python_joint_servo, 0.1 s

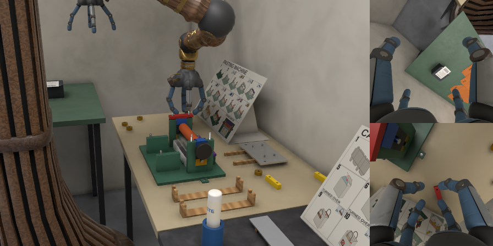R joints 18 64 -110 97 62 -76 7, 520 64 104, -3 -2 -100, 18 98 -2, 55, tips 0 -37 179, 38 0 179, 0 37 179, -38 0 179. L joints 14 93 100 130 -86 -80 -54, 204 662 382, 0 0 -100, 0 -100 0, 195, tips 0 110 179, 110 0 179, 0 -110 179, -110 0 179. Torso joints 544. Base. Camera 51 -1338 605, 30 89 -35, 95 -31 2
right.servo_j([0.310, 1.117, -1.919, 1.688, 1.086, -1.333, 0.126])
right.gripper.move(0.055)
right.move_thumb(0.000, -0.037, 0.179)
right.move_index(0.038, 0.000, 0.179)
right.move_middle(0.000, 0.037, 0.179)
right.move_ring(-0.038, 0.000, 0.179)
left.servo_j([0.243, 1.628, 1.746, 2.272, -1.500, -1.402, -0.946])
left.gripper.move(0.195)
left.move_thumb(0.000, 0.110, 0.179)
left.move_index(0.110, 0.000, 0.179)
left.move_middle(0.000, -0.110, 0.179)
left.move_ring(-0.110, 0.000, 0.179)
torso.move(0.544)
base.move(0.000, 0.000, 0.000)

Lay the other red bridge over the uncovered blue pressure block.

right.servo_j([0.214, 1.102, -1.925, 1.550, 1.086, -1.248, -0.046])
right.move_middle(0.000, 0.038, 0.179)
left.servo_j([0.243, 1.626, 1.748, 2.273, -1.497, -1.402, -0.948])
torso.move(0.545)
